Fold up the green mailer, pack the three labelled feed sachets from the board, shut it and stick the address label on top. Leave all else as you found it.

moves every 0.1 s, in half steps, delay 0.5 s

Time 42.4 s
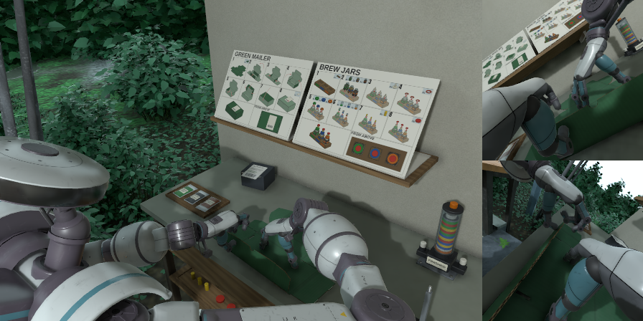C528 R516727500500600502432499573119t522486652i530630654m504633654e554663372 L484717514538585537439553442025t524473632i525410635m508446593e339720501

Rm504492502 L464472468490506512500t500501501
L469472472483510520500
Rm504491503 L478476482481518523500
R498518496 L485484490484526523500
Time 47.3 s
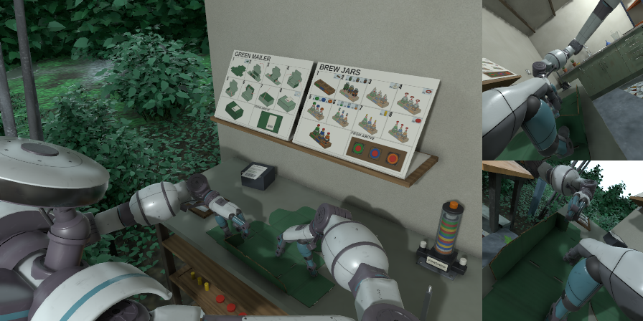C528 R530727491499600502431498572119t522486652i530630654m506630654e556662362 L485719511537586465435551556026t524474633i525410635m508446593e346703516

L496472583496508483500t501500500
L507484599503504490500
L509498596511500499500e523468519
L497506591515498507500t500501500
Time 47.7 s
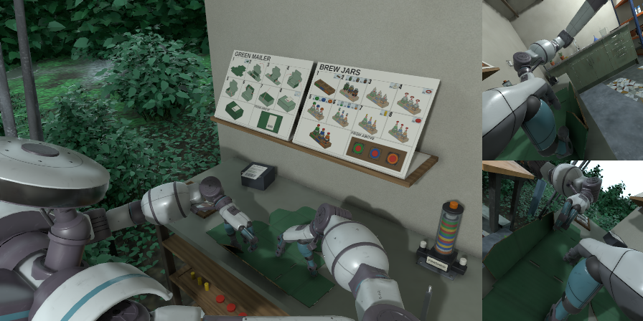C528 R530727490499600502431498572119t522486652i530630654m506631654e556662362 L488724500522592467434538564026t523474633i525410635m508446593e354701518

L474510588517498511500
L454516581517498514500
L442516579519498515500
L441518578519500515500e469462519
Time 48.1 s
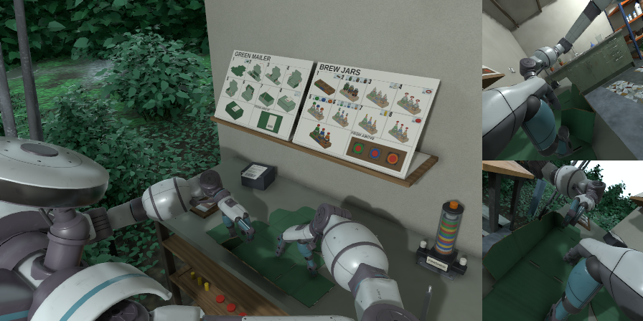C528 R530727491500600502431498572119t522486652i530630654m506630655e556662362 L487720512527590465440544567025t524473633i525410635m508446593e356700519

L440518575519500515500
L440518575517500517500
L453524560514500514500
L478530533
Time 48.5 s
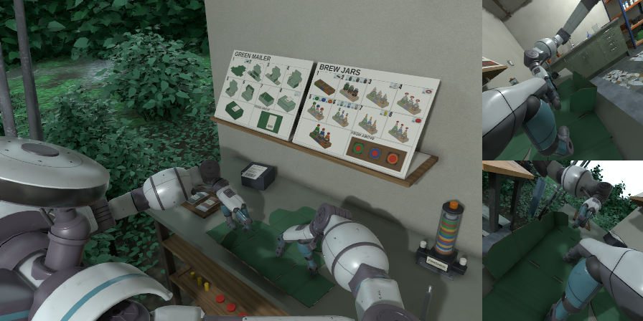C528 R530727490499600502431498572119t522487652i530630654m506630654e556662362 L481722532520595477436531571026t524474633i525410635m508446593e355692523

L497536510
L504534501
L504522501
L503512503
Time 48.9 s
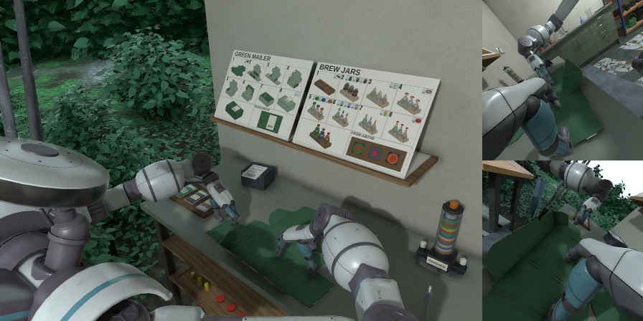C528 R530727490499600502431498572119t522487652i530630654m506630654e556662362 L469725545511599488434516573026t524474633i525410635m508446593e351686526

hold
hold
hold
hold
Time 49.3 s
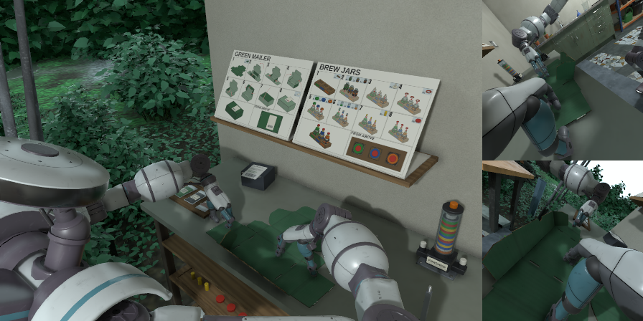C528 R530727490499600502431498572119t522487652i530630654m506630654e556662362 L466731549508599491434512574026t524474633i525410635m508446593e350687526

Lt500500501
hold
hold
hold
hold
hold
hold
hold
hold
hold
hold
hold
hold
hold
hold
Lt500501501
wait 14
Lt499501500
hold
Rm498502501
hold
hold
hold
Lt500501501
hold
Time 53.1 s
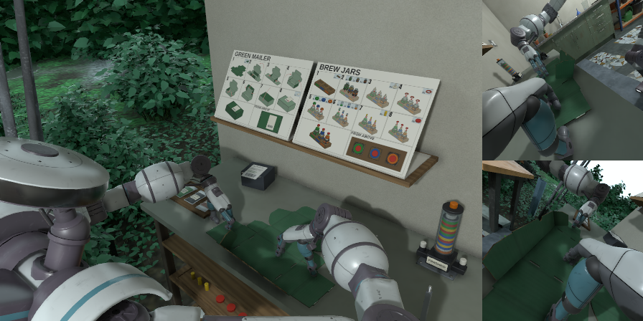C528 R530727490499600502431498572119t522487652i530630654m506630654e556662362 L466732549508599492433512574026t524474633i525410635m508446593e351687525

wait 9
R500526503 L507506498
R500528503 L514506493
R500530503 L517504488t500500501
L516504490
L511504496
Lt499498500
Lt499497499
hold
Lt499496498
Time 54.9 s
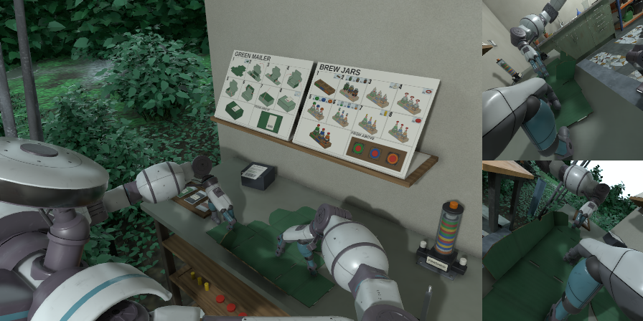C528 R530727491499600503431498572119t522486652i530630654m506630654e556662362 L468732548508599492433511574028t524476634i525410635m508446593e352688525

hold
Rm498503501 L507504498t499495498
Rt499501499 L507500498
Rm497504501 L507496498t499495498e500492503
Rt500503500 L507492498t499494497
Rt500504501 L508490496
Rt501505502 L508492496t498494497
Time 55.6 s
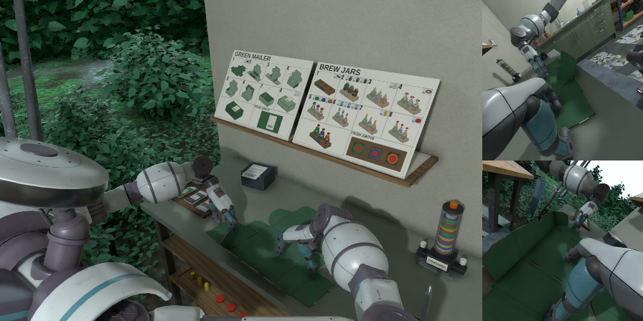C528 R530727491499600503431498572119t522486651i530630654m506630654e556662362 L468732548508599492433511574028t525476634i525410635m508446593e352688525

Rt501504501 L509492495
L509492495t499493497
L511492493t499493497
L512492495
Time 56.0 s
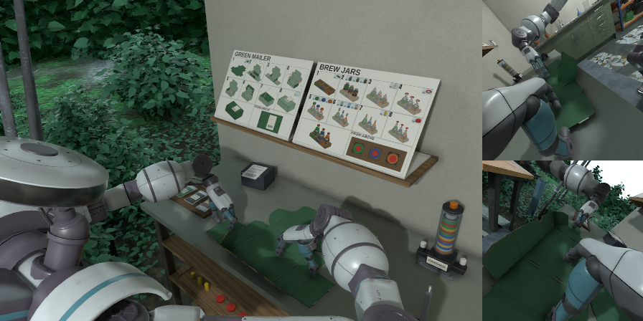C528 R530727491499600503431497572119t521487651i530630654m506630654e556662362 L468730548508599492433512574028t525476634i525410635m508446593e352686526

L512494495
Rm496504501 L512496492
L512496492t498494498
L512496492
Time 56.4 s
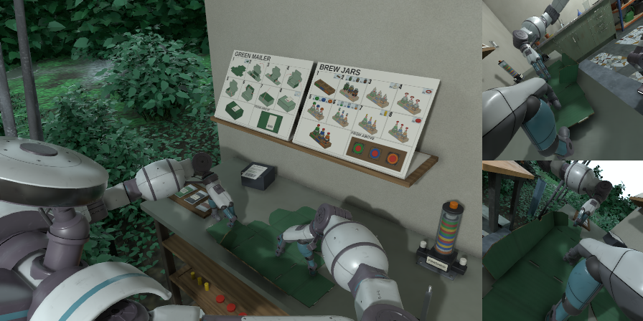C528 R530727491499600502431498572119t522489651i530630654m506630654e556662362 L468728547508599492433512573027t524475633i525410635m508446593e352686526

L514496493
Rt501502501 L515498491t499494498
L512496495t499495499
L512496495
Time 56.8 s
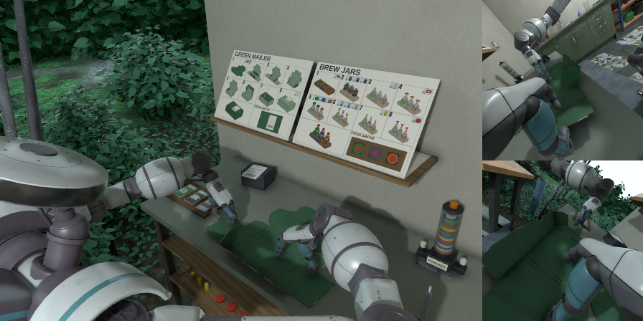C528 R530727491499600502430498572119t521489651i530630654m506630654e556662362 L468725547508599492433512573026t524474633i525410635m508446593e352685526

L514496493t499496500
Rm496504500 L515494491
Rt502502500 L519490487t499497500
L521486484t499497500
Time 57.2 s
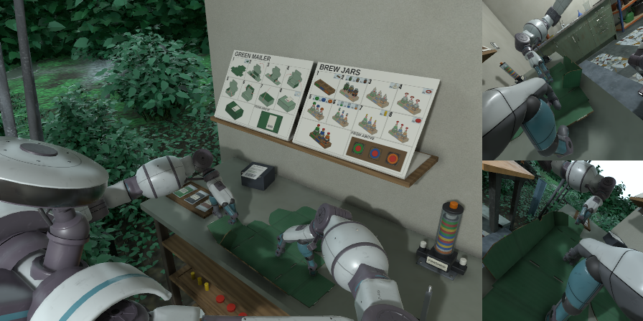C528 R530727491499600502430498572119t521490652i530630654m506630655e556662362 L469723546508599492433512574025t524473632i525410635m508446593e352684527

Rm497504501 L524486481
L525488479t499498501
L525490479
L521496484t500499501
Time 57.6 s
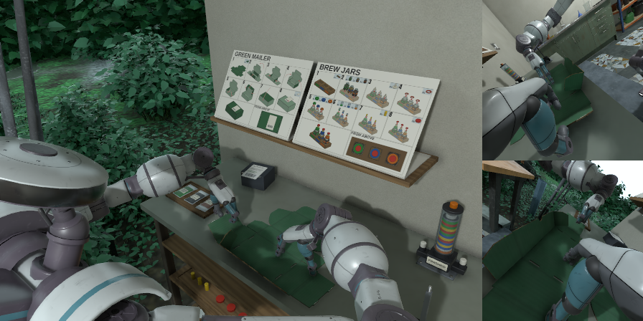C528 R530727491499600502430498572119t521490652i530630654m506630654e556662362 L471721544508599492433512574024t524472632i525410635m508446593e353684527

L493512515e492496501
L463532548t500499500e473496501
Rt502501501 L453544560t500501500
L465552546
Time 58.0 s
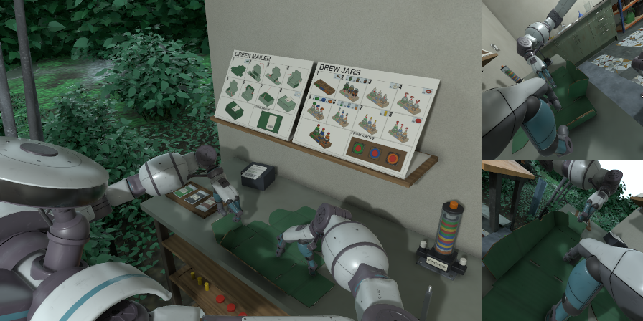C528 R530727490500600502430498572119t522490651i530630654m506631654e556662362 L475717540508599492433512574024t523472633i525410635m508446593e355683527

L481554529
L494554513t501502500
L501538506
hold
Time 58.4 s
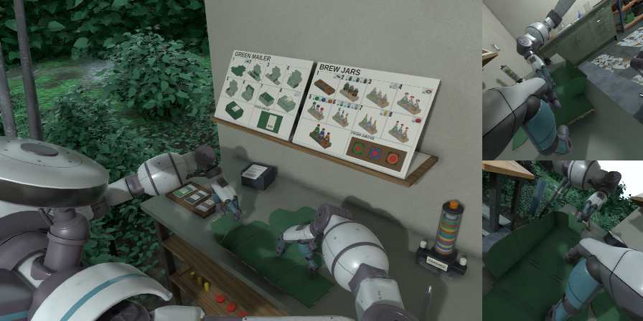C528 R530727490500600502430498572119t522490651i530630654m506631654e556662362 L470721545508599491434512574024t523472633i525410635m508446593e353683527

Rt501501500
hold
Rt501502501 L502504504
Rt501502501
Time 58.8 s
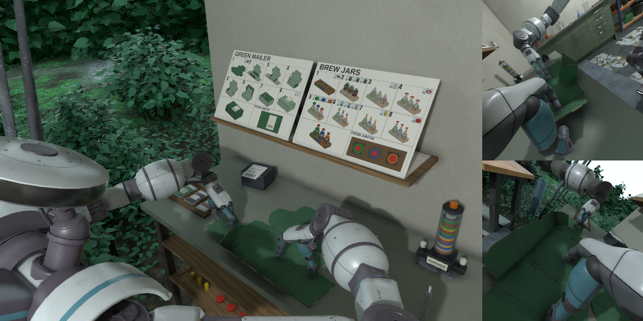C528 R530727491500600502430498572119t522490652i530630654m506631654e556662362 L467729549508599491434512574025t524473633i525410635m508446593e352686526

L503506505
Rt501501500m496503501 L502506507
hold
hold
hold
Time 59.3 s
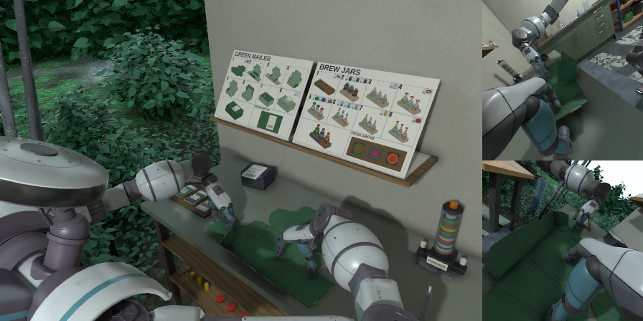C528 R530727491499600502430498572119t522490652i530630654m506631654e556662362 L467730549508599491434512574026t524474633i525410635m508446593e352686526

hold
hold
L514506493
L524506481
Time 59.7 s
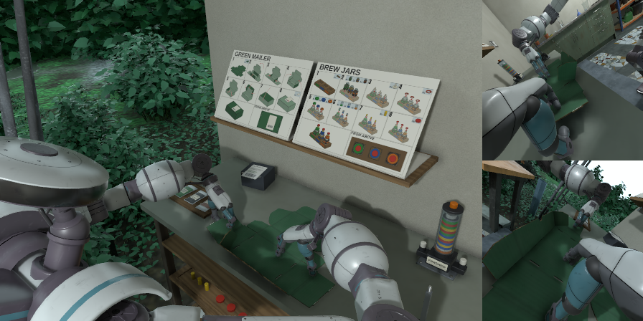C528 R530727491499600502430498572119t522490652i530630654m506630654e556662362 L467730549508599491434512574026t524474633i525410635m508446593e352686526

L531498471
L531484469e512494505
L530472470
Rt500501500 L527466473
L524454481
L519444487t500499500
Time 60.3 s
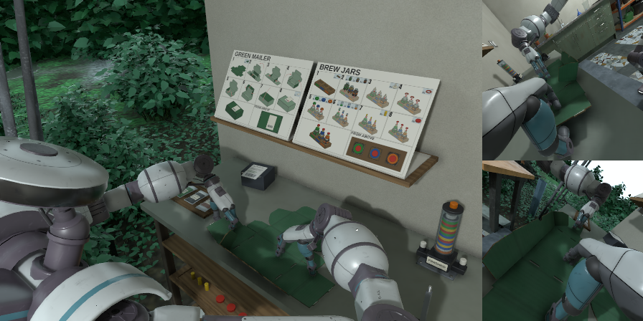C528 R530727491499600502430498572119t522491652i530630654m506630654e556662362 L470730546508599491433512574026t524474633i525410635m508446593e353687525

L521442484495500496500
L526448475491500492500
Rm497503501 L534454466488500490500t500499499
L538460464488500490500e517500498
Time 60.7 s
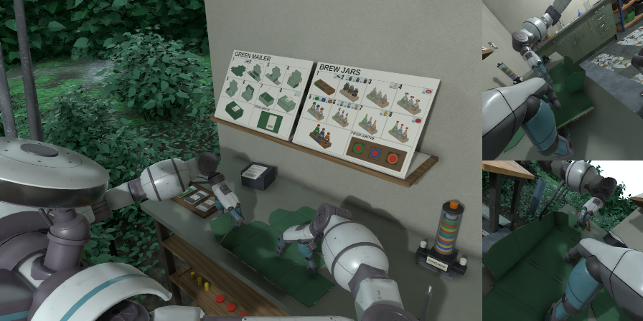C528 R530727491499600502430498572119t522491652i530630654m506630654e556662362 L475724540508599491433512574027t524475633i525410635m508446593e355686526

L542468459486500491500e521504497
L544474459488500490500e522510495
L545484454488500490500e525518492
L547490453488500490500e525520489
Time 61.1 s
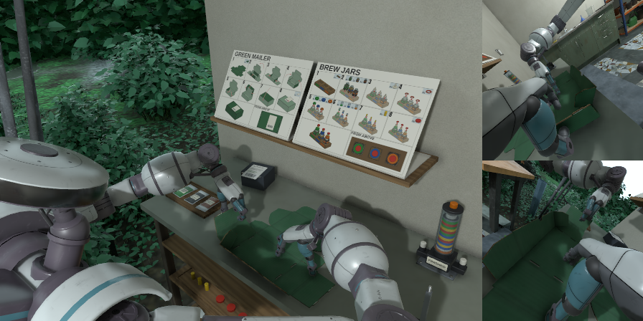C528 R530727491499600502430498572119t522491652i530630654m506631654e556662362 L480711535512599488434517573027t524474634i525410635m508446593e358684527

L548496451486500489500
L543504463488500490500
L522510508500500497500t499500500
L500512562512498505500
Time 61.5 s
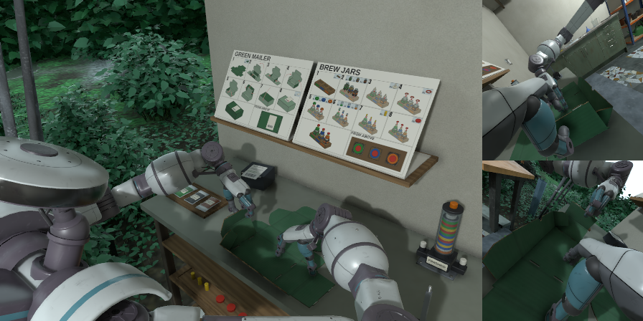C528 R530727491499600502430498572119t522491652i530630654m506631654e556662362 L488704526519596480436527571026t524474633i525410635m508446593e362685527

L500518591518498507500
L512526593516498508500
L527532590518498510500e546462510
L531536585517498511500e550460508
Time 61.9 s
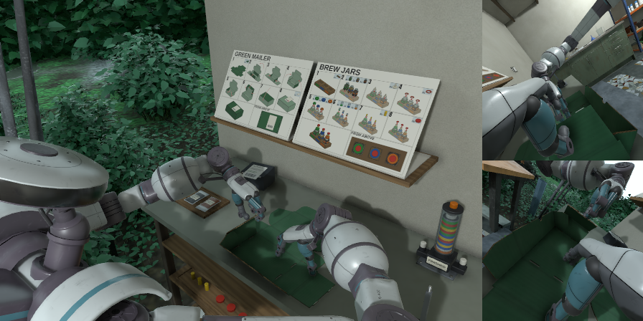C528 R530727491499600502430498572119t522491652i530630654m506631654e556662362 L497702516525593472438537569026t524474633i525410635m508446593e367689524

L518552572515500510500
L503570557512500507500t501500500
L489586548511498506500
L485588537508498506500
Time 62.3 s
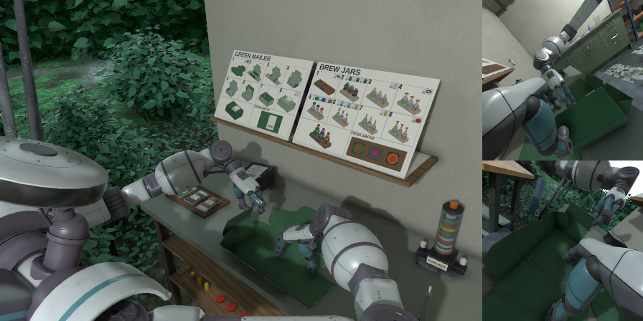C528 R530727491499600502430498572119t522491652i530630654m506630654e556662362 L497706533521596483435526572026t524474633i525410635m508446593e371685526

L491574524
L500554510
L502536504
Rm497502501 L500530503502500501500
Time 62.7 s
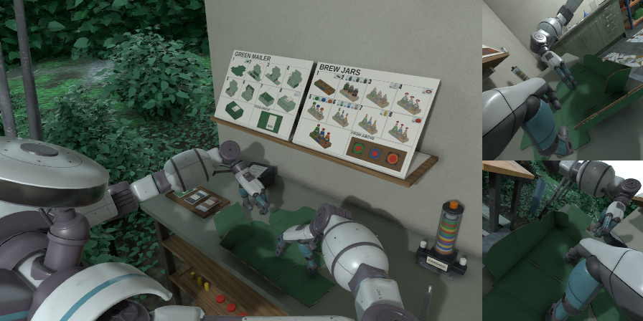C528 R530727491500600502430498572119t522491652i530630654m506631654e556662362 L499717547515599492434516573026t524474633i525410635m508446593e380680526

L502518504
hold
hold
hold
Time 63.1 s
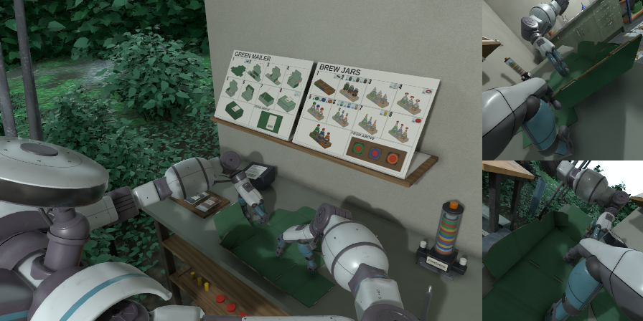C528 R530727491499600502430498572119t522491652i530630654m506631654e556662362 L497730551513599495433512573026t524474633i525410635m508446593e380684524

Lt500501501
hold
hold
hold
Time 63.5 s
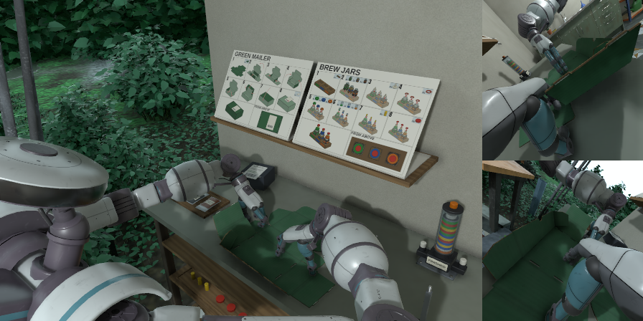C528 R530727491499600502430498572119t522491652i530630654m506630654e556662362 L497732551512599496433511574026t524474633i525410635m508446593e380686524

Lt499500501
hold
hold
hold
hold
Lt499501501
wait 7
Lt500501500
hold
hold
Lt499501500
Rm497502500
L506508499e499496502
L509506495
Rt501501500m497502501 L515506491t500501501
L517506488
Rm497502502 L513506490
Rt501501500
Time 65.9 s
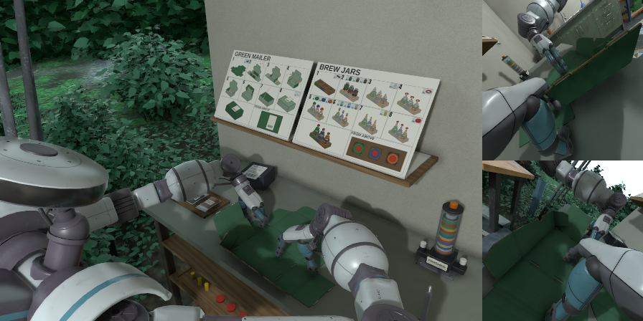C528 R530727491500600502430498572119t522491652i530630654m506631654e556662362 L497732551512599496433511574026t524474633i525410635m508446593e380685524

Rm497502502 Lt501498500
hold
Lt501497499
hold
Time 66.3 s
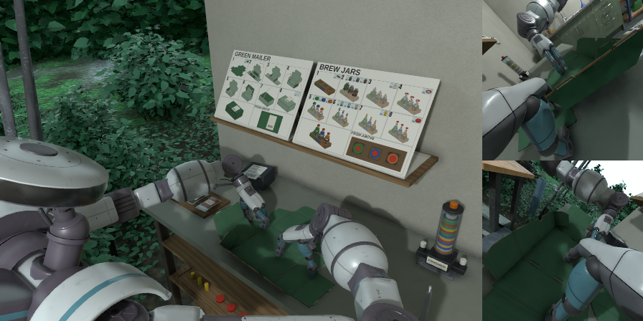C528 R530727491500600502430499572119t522491652i530630654m506631653e556662362 L499732549512599496433511574028t524475633i525410635m508446593e381685524

L507506498t502496499
L506504499
L507498498t502496499
Rt500501500 L505494497t501495498
L505490497
L508488496
Rm497503501 L509486495t502495498
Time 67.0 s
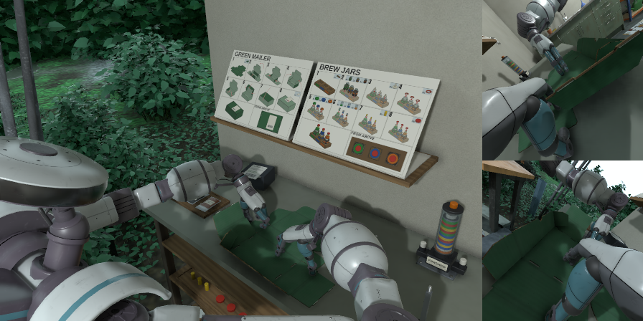C528 R530727491499600502430498572119t522490651i530630654m506630654e556662362 L499732549512599496433511573028t524476634i525410635m508446593e381685524

L511486493t502494498
L510486490498500499500t502494497
L512484489497500497500
Rm497504501 L516482487495502496500
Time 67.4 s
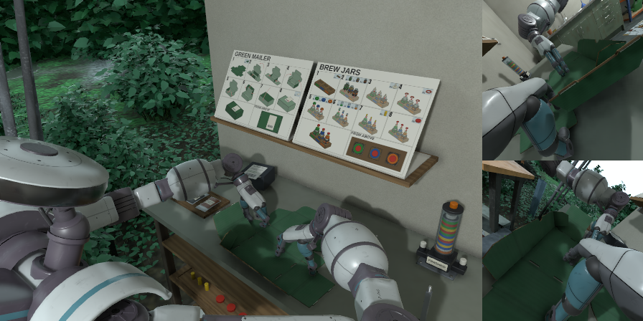C528 R530727491499600502430498572119t522490651i530630654m506630654e556662362 L499730549512599496433511574028t524476634i525410635m508446593e381684524

L517482486492502494500t502494498
L517482483488500490500
L517486483485500487500t501496500
Rt500501500 L520488483482500488500
